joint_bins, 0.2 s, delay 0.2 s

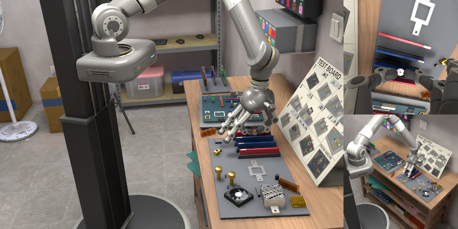R joints -38 60 -45 106 44 51 95, 569 13 62, -5 -4 -100, -84 -53 6, 12, tips 0 -19 158, 30 114 166, 0 16 160, -30 113 166. Torso joints 879. Base. Camera 713 -1104 717, -33 83 -46, 94 34 -7

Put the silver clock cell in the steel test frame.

108 121 128 146 138 120 135 14 128 128 128 128 128 128 128 128 128 128 128 128 127 128 128 128
